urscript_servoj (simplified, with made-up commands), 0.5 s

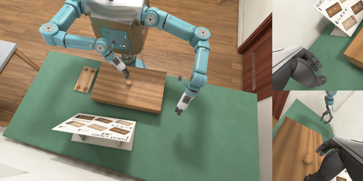R joints 106 8 -97 110 67 -53 48, 380 131 207, 3 3 -100, 43 90 4, 72, tips 15 3 124, 22 90 126, 4 90 126. L joints 36 81 -25 86 90 -55 -12, 502 530 171, 3 -1 -100, -98 17 -3, 25, tips 15 -27 124, 21 -67 125, 4 -67 125. Torso joints 294. Base. Camera 797 388 1063, -35 -14 -93, -29 96 -4
right: servoj([1.8514, 0.1320, -1.6848, 1.9123, 1.1723, -0.9232, 0.8366])
right: rq_move(64)
right: set_thumb([0.015, 0.003, 0.124])
right: set_index([0.022, 0.090, 0.126])
right: set_middle([0.004, 0.090, 0.126])
left: servoj([0.6221, 1.4198, -0.4333, 1.5066, 1.5745, -0.9587, -0.2148])
left: rq_move(189)
left: set_thumb([0.015, -0.027, 0.124])
left: set_index([0.021, -0.067, 0.125])
left: set_middle([0.004, -0.067, 0.125])
set_torso([0.294])
set_base([0.000, 0.000, 0.0000])

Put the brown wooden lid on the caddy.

right: servoj([1.9694, 0.2882, -1.6173, 2.2084, 1.1714, -1.1244, 1.1673])
right: rq_move(13)
right: set_thumb([0.015, -0.006, 0.124])
right: set_index([0.022, 0.099, 0.125])
right: set_middle([0.004, 0.099, 0.125])
left: servoj([0.6244, 1.4237, -0.4311, 1.5096, 1.5762, -0.9617, -0.2128])
left: rq_move(190)
set_torso([0.292])
set_base([0.000, 0.000, -0.0001])
